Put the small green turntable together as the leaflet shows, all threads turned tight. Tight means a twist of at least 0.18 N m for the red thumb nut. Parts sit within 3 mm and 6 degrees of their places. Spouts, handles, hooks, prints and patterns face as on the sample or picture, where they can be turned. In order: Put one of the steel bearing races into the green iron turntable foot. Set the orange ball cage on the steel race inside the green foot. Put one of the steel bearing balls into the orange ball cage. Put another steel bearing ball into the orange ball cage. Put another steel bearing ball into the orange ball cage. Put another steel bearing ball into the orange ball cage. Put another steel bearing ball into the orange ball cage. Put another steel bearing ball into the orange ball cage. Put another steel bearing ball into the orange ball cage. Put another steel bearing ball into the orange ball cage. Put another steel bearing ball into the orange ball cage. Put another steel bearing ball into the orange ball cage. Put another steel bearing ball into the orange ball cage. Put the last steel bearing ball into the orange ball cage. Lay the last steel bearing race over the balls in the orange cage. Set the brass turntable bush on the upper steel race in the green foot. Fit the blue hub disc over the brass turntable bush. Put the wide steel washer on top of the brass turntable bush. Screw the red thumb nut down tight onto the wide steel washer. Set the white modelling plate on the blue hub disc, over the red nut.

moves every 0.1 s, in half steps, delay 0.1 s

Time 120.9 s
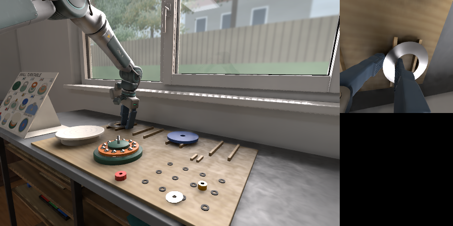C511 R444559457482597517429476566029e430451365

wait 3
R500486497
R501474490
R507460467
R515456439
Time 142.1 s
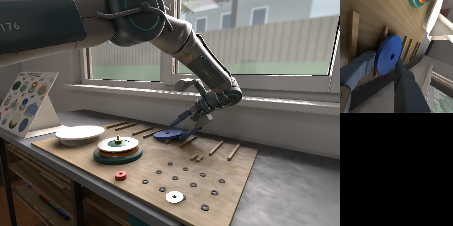C511 R503547424430557543451418530050e479469342

R497472497518500527500
R497478497514500522500
R497482500509500516496
R499496498506500510500
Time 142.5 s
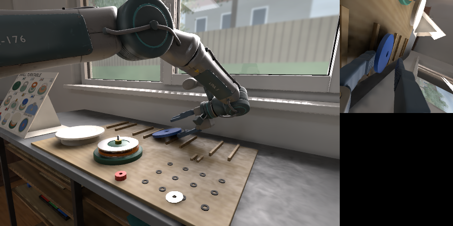C511 R503543423422539549467408520050e483477340

R500508497505500506485
R500520494502500506500
R502522496501500504487
R500522497
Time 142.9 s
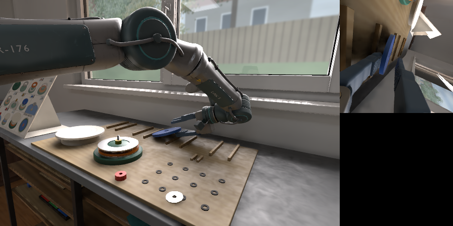C511 R503545423420534550472406518031e485482340

R497520497501500501486
R496512498
R497506500501500499490
hold
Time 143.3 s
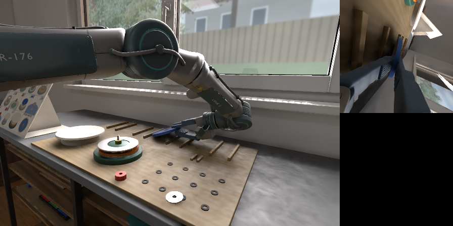C511 R504550423419532550473405517010e486487340

hold
hold
R494484500
R493468495
R481446482501502501500
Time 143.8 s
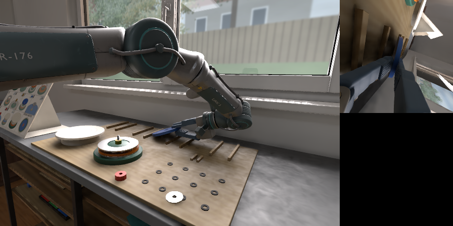C511 R504548423420533550472406517010e486486340

R468440461501504504500
R451452436504506504500
R437474417504508504500
R430490409504508507500
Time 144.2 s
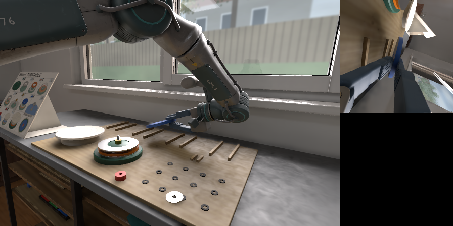C511 R497539414421530554475405516010e483468336

R428494408504506507500
R429496409504506507500
R429494409504506507500
R430494410505506507500
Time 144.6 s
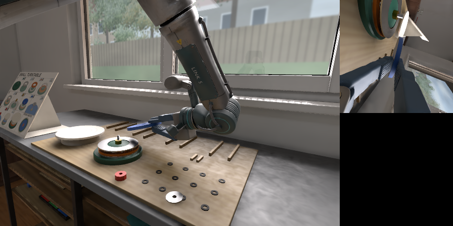C511 R482538396424524560480403514010e479451326

R433494415505506507500
R441496427503506505500
R454496442502504504500
R470500461
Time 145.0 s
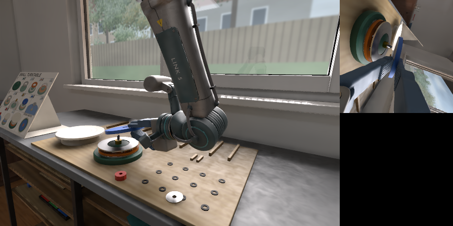C511 R470537379427520565485402513010e476442317

R483502476502500501500
hold
R495500496
hold
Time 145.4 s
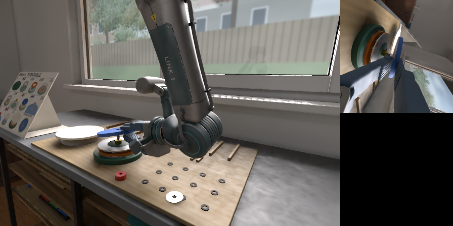C511 R467538375427519566486402512010e476441315

hold
R498496499
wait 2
R498504499
R498512499498500499500
R498516499
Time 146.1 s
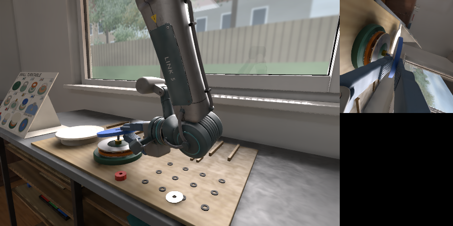C511 R467539375427519565486402512010e476441315

R498516499
R500514497
R500512497
hold
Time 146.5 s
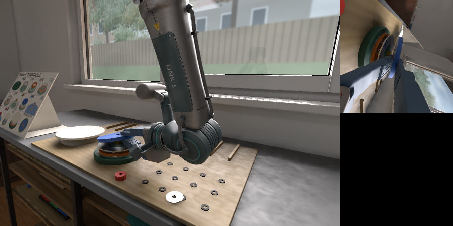C511 R467542375427520565485402513010e478443316

hold
hold
R497498500500500500510
R498498499500500500503
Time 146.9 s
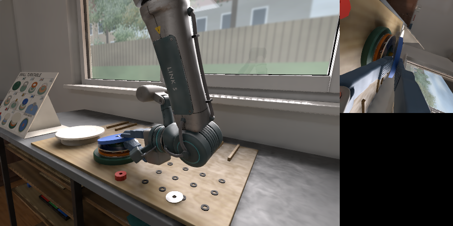C511 R467543375427520565485402513010e478444316

R500496497500500500505
R501494496498500499500
R501494496495500494506
R502494494490500487500
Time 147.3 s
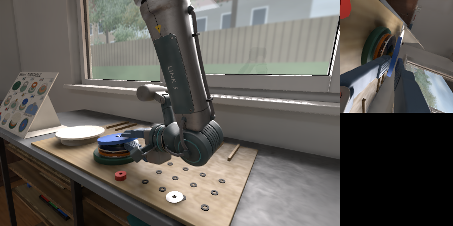C511 R468543375427521565484402514018e478444316

R501496496485500483504
R501498496484500482500
R500502497484500482504
R500502497484500482500
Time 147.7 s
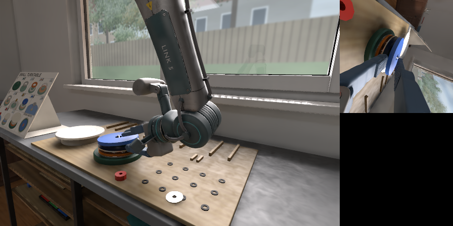C511 R468543374430536562473407524026e473437314

R500502497485500483500
R501502496488500486500
R500502497490500490500
R496500502493500492500
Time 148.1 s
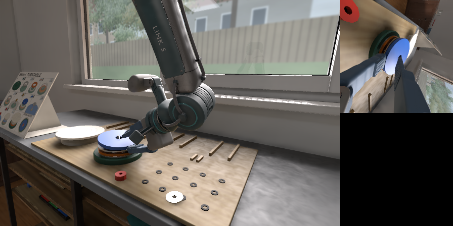C511 R469544374435549558464413532027e467432313

R492500504497500495500
R491500505498500496500
R492500504497500497500
R492502504497500497500
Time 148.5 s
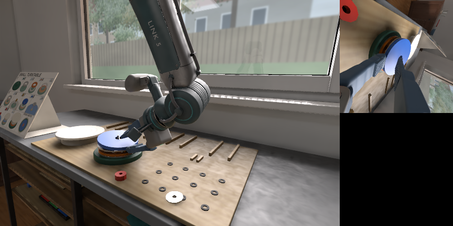C511 R468545375437553557461415535027e465430314

R494502501498500496500
R496500502
hold
hold
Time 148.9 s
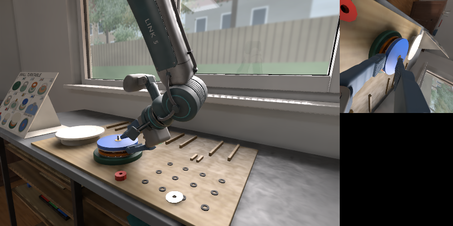C511 R468545375438555556459416536027e463429314

hold
R500496497495500496500
R504494493489500488500
R507490488486500483500
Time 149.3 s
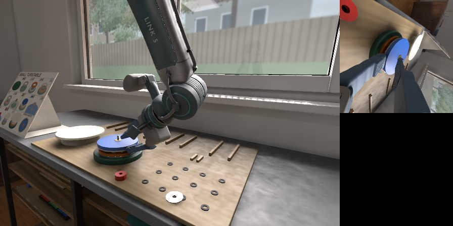C511 R468545375439557554457418538027e463428314

R509486489484500482500
R506490492488500487500
R500494497495500493500
R498498499
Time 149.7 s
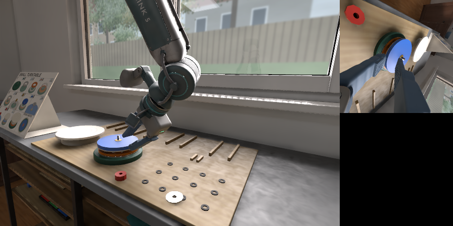C511 R470543373446568549449427546027e456423313

hold
hold
hold
R500488494
R506482490500504497473
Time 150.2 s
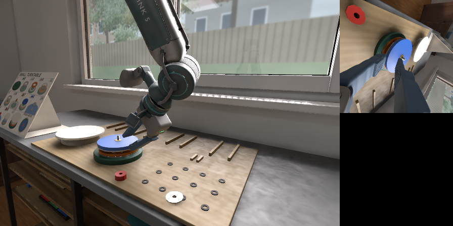C511 R470543373446568549449427545027e456423312

R521488473499512489500
R537502456497520482500
R556514437494528475500
R566520427493534470500
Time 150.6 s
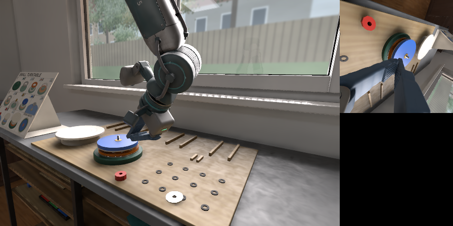C511 R476542367457573553448432551000e453419308

R571522420490536469500
R571520419488538470500
R574522419486540470500
R572522419485540469500
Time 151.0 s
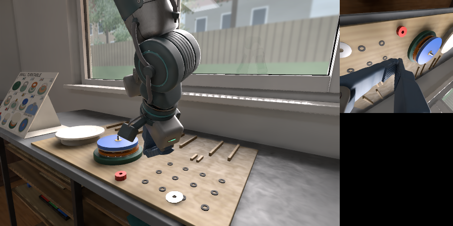C511 R491547351488583555451447569000e448415298

R568518424485536473500
R560516431485534476500
R549514443486528482500
R537512455489522485500
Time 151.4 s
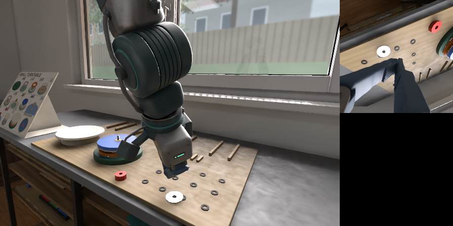C511 R504551336515587546462462584000e446414294

R522512474492514490500
R508514487
R501508496498502498500
hold
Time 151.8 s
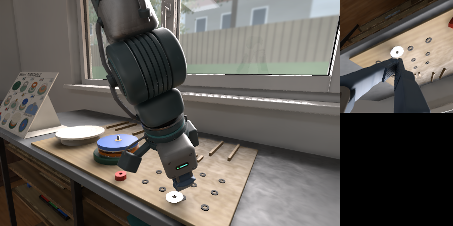C511 R508555331523588541467468589000e448414293

hold
hold
hold
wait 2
R496502499500492500500
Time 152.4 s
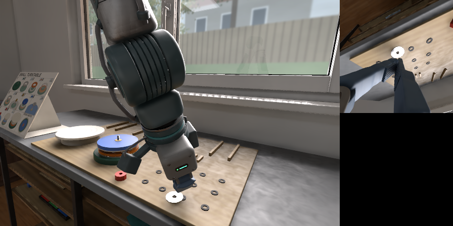C511 R508555331524588540468468589000e448414293

R494508501500486500500
R492514501500482500500
R492516500500484500500
R494516499500490500500
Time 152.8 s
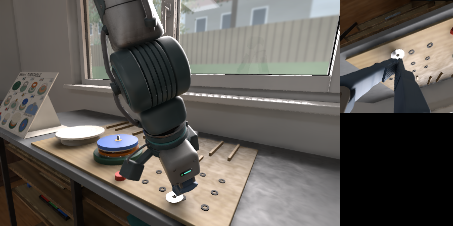C511 R508557331520588542459468585000e450415293

R497514497
R495506494
R493502490
R487502480500500500500
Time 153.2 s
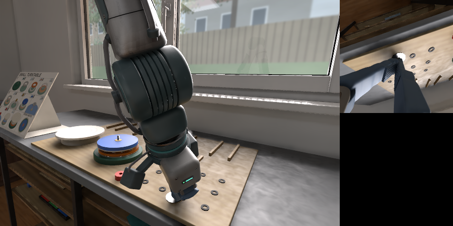C511 R507559331518588543457468584000e453417293

R485502473
R486502469
R492502471
R496500478
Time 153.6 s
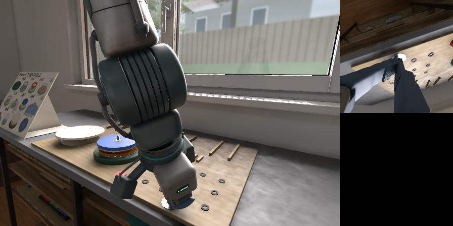C511 R505559326518588543457468584000e453416291

R496498484
R498490493
R498484499498502501540
R499484502491516508540
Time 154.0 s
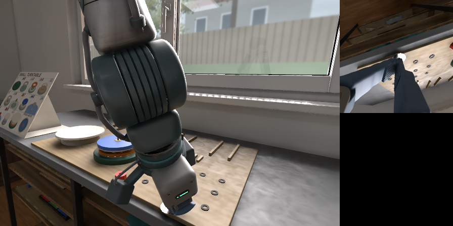C511 R505559323518588543457468584000e452416289

R498492501485530515540
R498496501485538519540
R498498500485540522525
R498498498487544522500
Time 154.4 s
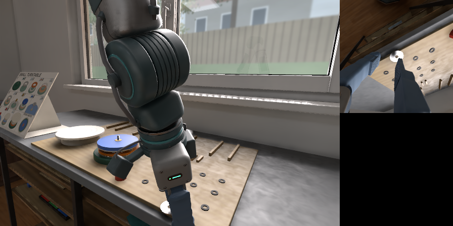C511 R505557324516594531478472594043e448414292

R498498500490554521500
R498498502494564518500
R498498504497572516500
R499498504501572514500
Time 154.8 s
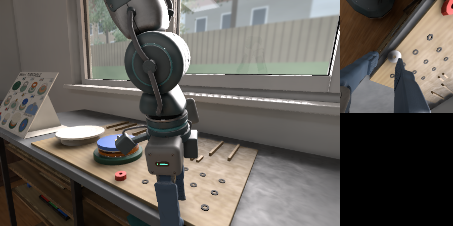C511 R505557324512597520520478595044e448414296

R499498504503568509500
R500498504506560504500
R499498506506544501500
R497498503504528499500
